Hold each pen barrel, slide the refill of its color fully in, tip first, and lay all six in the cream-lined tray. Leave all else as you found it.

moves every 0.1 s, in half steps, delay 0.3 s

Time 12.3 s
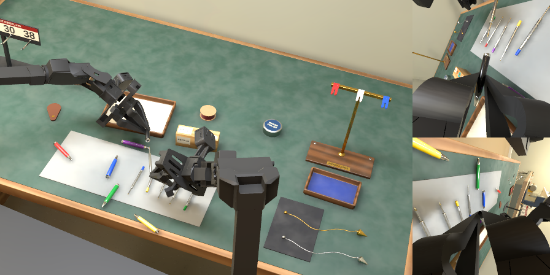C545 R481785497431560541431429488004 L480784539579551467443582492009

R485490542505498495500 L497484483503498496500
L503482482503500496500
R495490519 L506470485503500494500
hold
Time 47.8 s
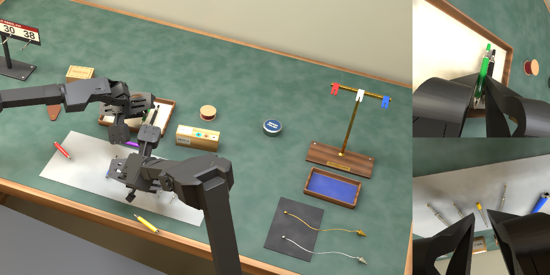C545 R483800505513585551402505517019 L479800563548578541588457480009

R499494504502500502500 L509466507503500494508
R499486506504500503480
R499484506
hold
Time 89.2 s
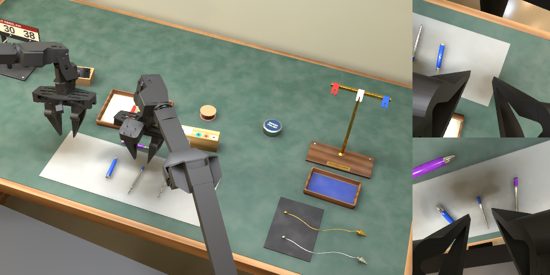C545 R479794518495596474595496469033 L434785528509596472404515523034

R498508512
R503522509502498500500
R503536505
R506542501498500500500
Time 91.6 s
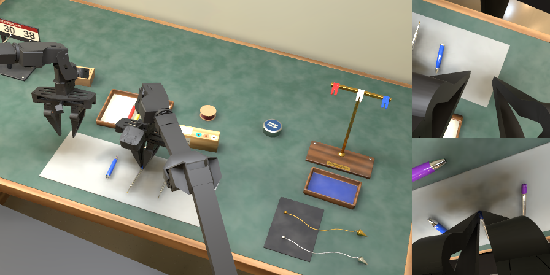C545 R480799518494596474593496463004 L434785528509595471404515522034

R523428459506614513500 L623528454
R523432459502616514500 L620530456
R525434457497616518500 L592528466
R527436458493616521500 L560524477
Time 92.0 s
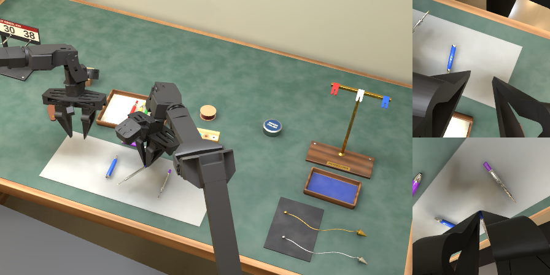C545 R483792511482596480562496422004 L445786525510596472404517521034

R529438456488616524500 L534510489
R529440456484614526500
R527442456479612529500
R527444454475610531500 L508486499
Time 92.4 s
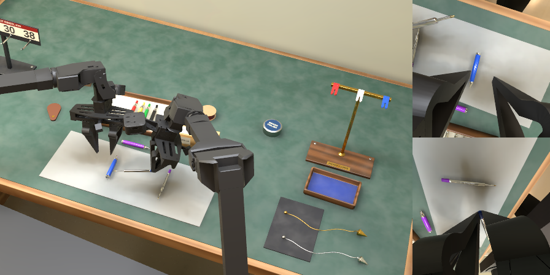C545 R487789503466594491503491400004 L458793520510596472404516522034

R530446452470610534500
R532448450468608536500
R532450452466602537500
R529452456466594537500
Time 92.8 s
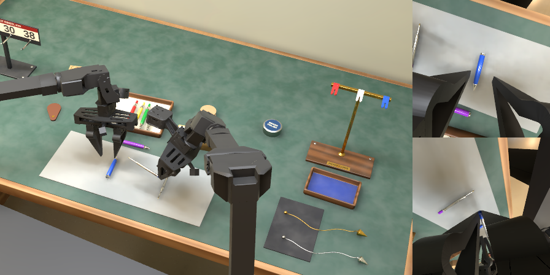C545 R491785495452588502448472419004 L459794520510596472404516522034

R523456467470576534500
R516460476480556527500
R510466489491534517500
R505470497
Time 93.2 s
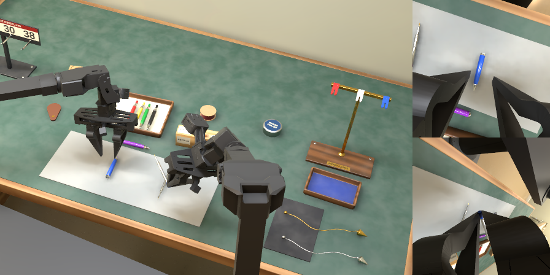C545 R496782487440579512422447466004 L459794520510596472404516522034

hold
hold
R484490500504502501500 L507494497500500498492
R466502499500502502500 L509504495
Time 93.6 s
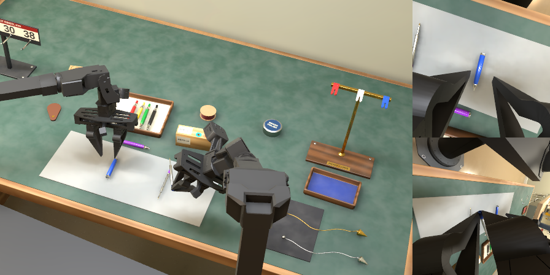C545 R497780484436575517423438486004 L459794520510596472404516522034

R431506501502500502500 L511516494
R405508510 L515524494
R398512517502500500500 L521522497503500494500
R407510528 L524518500503500492500
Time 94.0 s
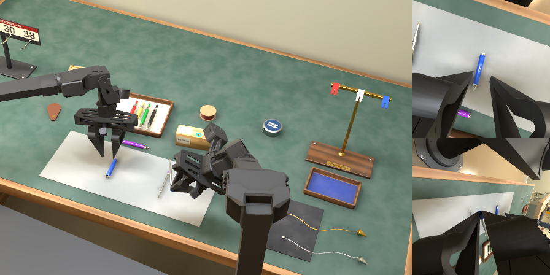C545 R495780484436575517423437487004 L459795520509596472404516522026

R431504540 L523510497
R456500546504498501500 L521502495501500492500
R477496545
R492494537504500501500
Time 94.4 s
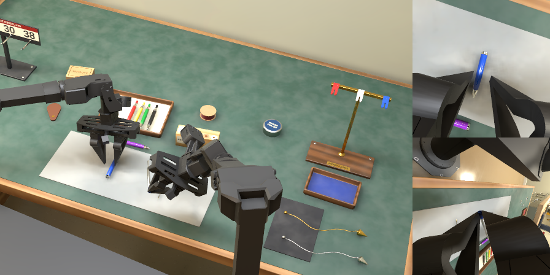C545 R481783485436575516423437487004 L461801520509596472404516522026

R496492526 L512480498499500492500
R497490518 L512474498499500492473
L512472498
hold
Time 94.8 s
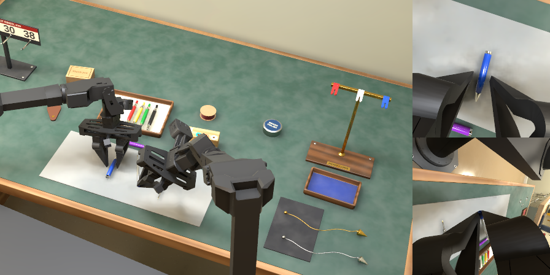C545 R477784490436575516423438486004 L462802519510596473404516522027

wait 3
L510468500
L507448505503500492500
L505424509504498490500
L506402511505496483500
L514376514503492470500
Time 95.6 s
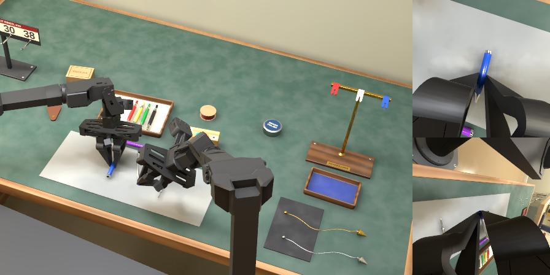C545 R477784491436575517423438486004 L462802519511595472404517522009

L529364523502486450500
L538364528500478433500
L543376537500470419500
L546384544498466411500
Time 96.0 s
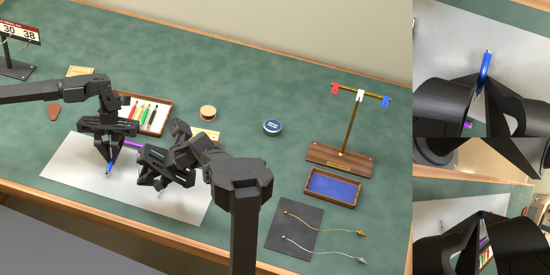C545 R477784491436575517423438486004 L462796520518594472405524519009

L545390548498464409500
L543400547495464412500
L539430534495466430500
L536462518494472450500
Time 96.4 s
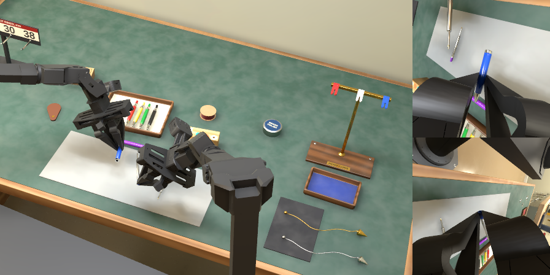C545 R477784491436575517423438486004 L468787524557578475420560506009

L532470501497480469500
L530468492499488480500
L522472487
hold
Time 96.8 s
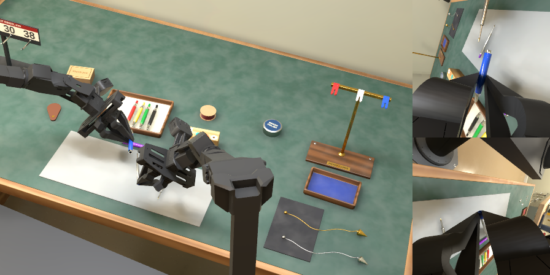C545 R477784491436575517423438486004 L474785528580557483441581494009

hold
L506482499
hold
R497488506 L507476497
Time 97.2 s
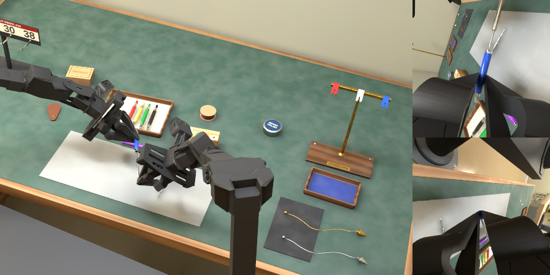C545 R477784491436575517423438486004 L476783526582554484444583492009

R496486501 L507472495
R494486501502498502500 L507470493501500494500
hold
R495486503504500503500 L509468495
R495486507504502503500 L507470491
R496486512504504503500 L508470485501502496500
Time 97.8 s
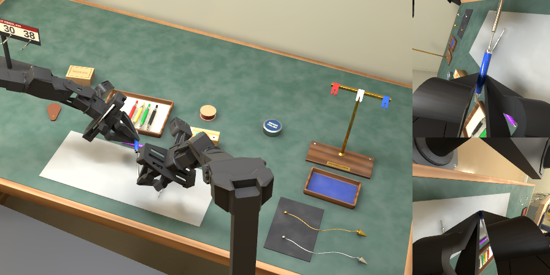C545 R477784491436575516423438487004 L476784526582555484444582492009

R498486512504506503500 L509470479
R498486512504506503500 L510470473501504496500
R500484512504506503500 L513468472501506494500
R500486512 L511466471501506494500
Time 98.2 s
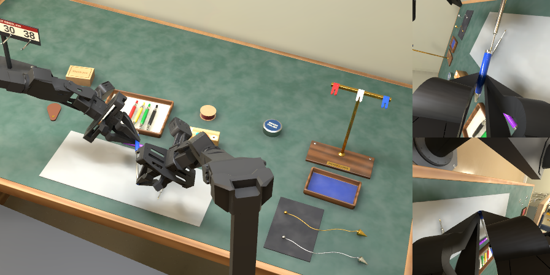C545 R477784491436575517423437487004 L476783525582554484444582492009

R502486512504504503500 L508466473501506494500
L507466479
hold
R500486510
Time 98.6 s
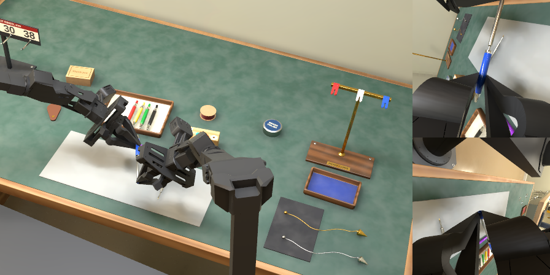C545 R477784492436575518423437489004 L477784521582555482443582493009

L506466487501504494500
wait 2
L505468491501502494500
R501486508 L507470497501500496500
R503488509
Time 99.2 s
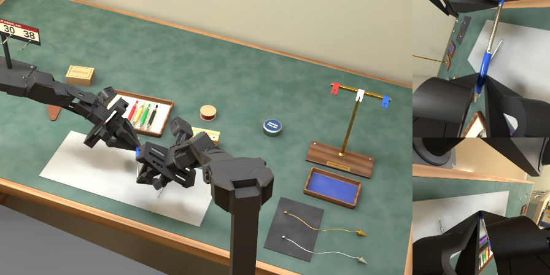C545 R477784492436574518424436489004 L477784519581555481443582493009

R505490509504502499500 L509470497501498494500
R499488508504502501500 L509468497503500492500
R493486505 L506468499503502494500
R491486505504502503500 L504470499
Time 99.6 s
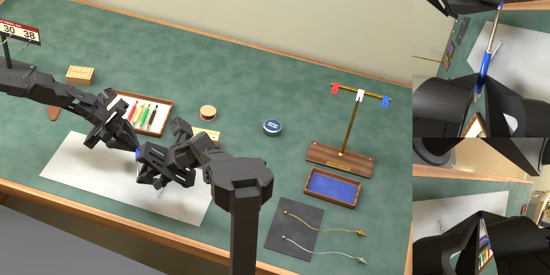C545 R477784492436574518424436489004 L477784519581555481443582492009

L505470497
R499484508 L505470493501502494500
R503484509 L505470491
R505484509 L506470489
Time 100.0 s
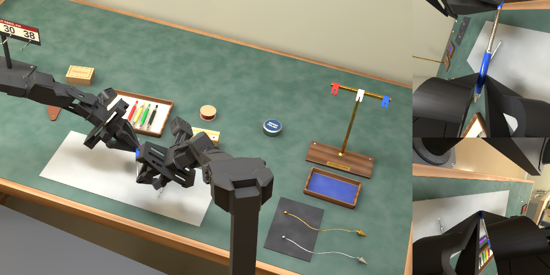C545 R477784492436574519424436490004 L477784519581555481443582493009

hold
R503484509506502501500
hold
hold
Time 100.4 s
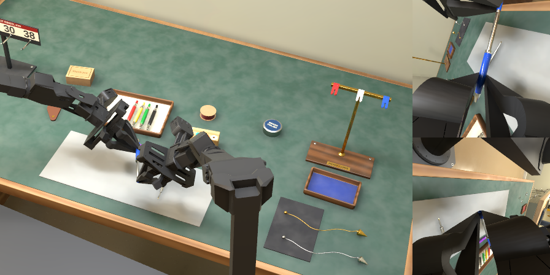C545 R477784492436574519424436490004 L477784518581555480443582493009

R498484510504504503500 L507470493501500496500
R496484510 L510468487499500494500
R500484512501508504500 L514468476
R502484514501508504500 L518466464501504494500
R504484515501510504500 L517468456501506494500
R504484515 L515468456501506494500
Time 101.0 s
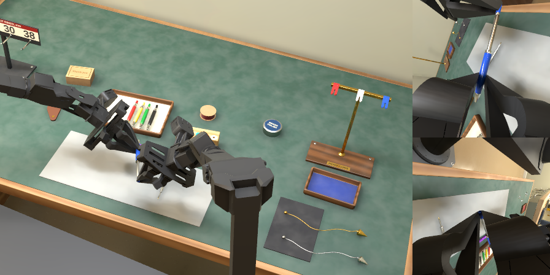C545 R477784493436574520424436491004 L478784517581555480443582492009

R502486514504508503500 L514466464501506492500
L513466468
R502486512504506503500 L510468473501504492500
R500486510 L509468479501504494500
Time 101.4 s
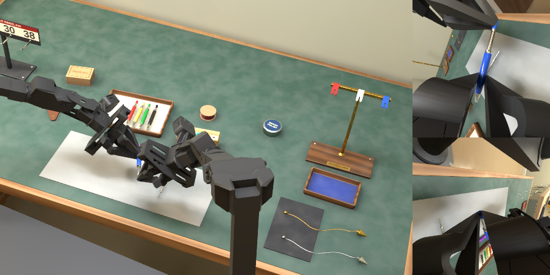C545 R477783494435573521424435494005 L479784512581555478443582492009

L509470483
hold
R501486508504504501500
hold
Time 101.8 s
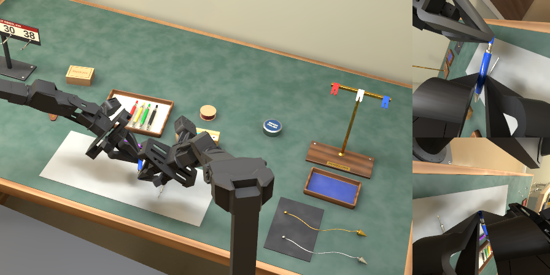C545 R477783494436573522424435496004 L479783509581554477443582493009

hold
R501486508504502501513
hold
hold
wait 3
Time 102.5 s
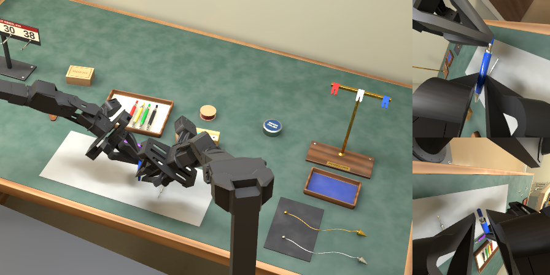C545 R477783495436573523424435496017 L480783508580554476443582494009

R503484507
R508472501
R517456497506498501500 L507464497
R526440500515488496500 L504444499501504492500
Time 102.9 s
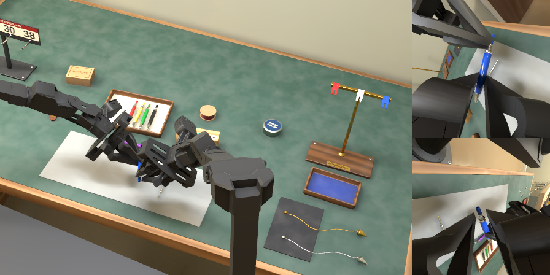C545 R477783495436573523424435496017 L480783508580554476443582494009

R534428505524478492500 L502422498501508492500
R529434509524478492500 L492412501502516498500
R516442513 L481412507505526507500
L464436511505538519500
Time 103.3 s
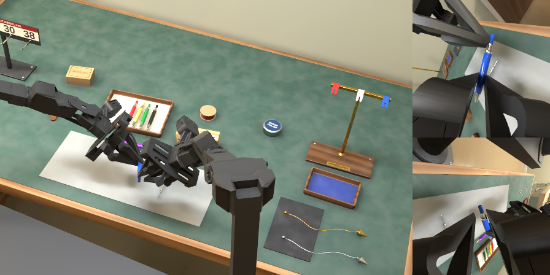C545 R480782494436574521423436494017 L479784507580555475442581494009

L449464514507548531500
L439480517508554538500
L432496518512558542500
L430502517516560543500
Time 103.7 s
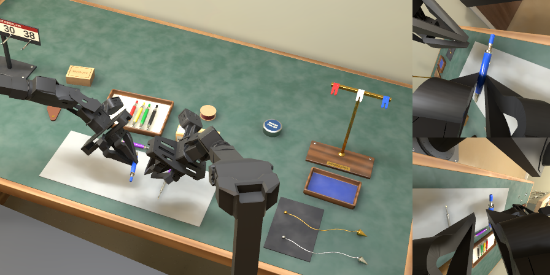C545 R483779493437576519422439485017 L475781507569563463433575503009

R500460514512496500500 L430496517518560539500
R505474519520472489500 L428494517520560538500
R512490526530444476516 L428494519525560536500
R515500533537420467500 L430494521527562535500
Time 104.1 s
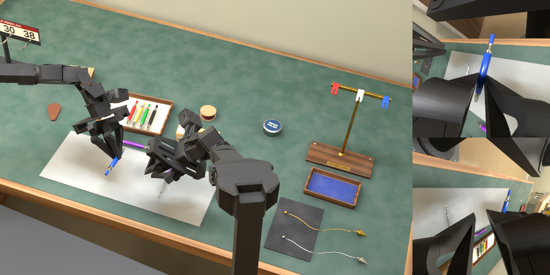C545 R483779493438576519422439485017 L464782508538578450423556530009

R515512537540406464500 L432494520531562533500
R514510541540398466500 L436494522534562532500
R514508541539394468500 L443494530536562528500
R516506541537392471500 L450494535535564524500
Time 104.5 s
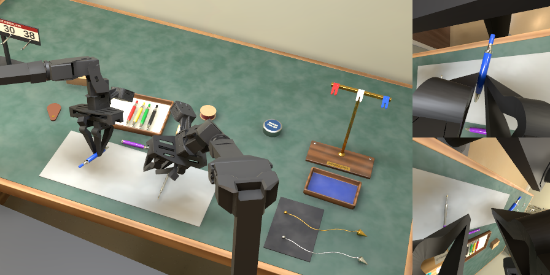C545 R485779496442581513425453454033 L452783511504589454428535560009

R518504541532390475500 L455492542534568517500
R518504541528388478500 L466492547526574512500
R516506541525388482500 L477492555519578505500
R514506541521386485500 L491492559514582502500
